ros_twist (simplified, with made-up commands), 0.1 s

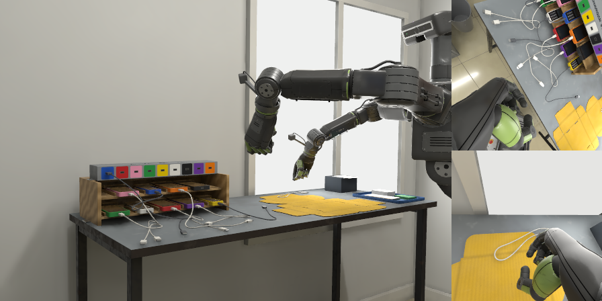R 594 -304 77, 18 32 -93, 48 -85 -20, 8, tips 17 31 107, 18 64 108, 7 43 74, -10 40 66, -22 39 59. L 472 416 265, -5 -90 -42, -55 -33 77, 6, tips 17 -32 106, 18 -62 108, 6 -43 74, -10 -40 66, -21 -39 59. Base. Camera 46 1594 303, 43 -90 -5, -90 -43 1

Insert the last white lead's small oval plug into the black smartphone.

right_twist: {linear: {x: 0.067, y: 0.067, z: -0.104}, angular: {x: -0.47, y: -0.06, z: -0.12}}
right_gripper: {position: 0.008}
right_thumb: {thumb_x: 0.000, thumb_y: 0.000, thumb_z: 0.000}
right_index: {index_x: 0.000, index_y: 0.000, index_z: 0.000}
right_middle: {middle_x: 0.000, middle_y: 0.000, middle_z: 0.000}
right_ring: {ring_x: 0.000, ring_y: 0.000, ring_z: 0.000}
right_little: {little_x: 0.000, little_y: 0.000, little_z: 0.000}
left_twist: {linear: {x: 0.001, y: 0.005, z: -0.002}, angular: {x: 0.00, y: 0.00, z: 0.00}}
left_gripper: {position: 0.006}
left_thumb: {thumb_x: 0.000, thumb_y: 0.000, thumb_z: 0.000}
left_index: {index_x: 0.000, index_y: 0.000, index_z: 0.000}
left_middle: {middle_x: 0.000, middle_y: 0.000, middle_z: 0.000}
left_ring: {ring_x: 0.000, ring_y: 0.000, ring_z: 0.000}
left_little: {little_x: 0.000, little_y: 0.000, little_z: 0.000}
cmd_vel: {linear: {x: 0.000, y: 0.000}, angular: {z: 0.00}}
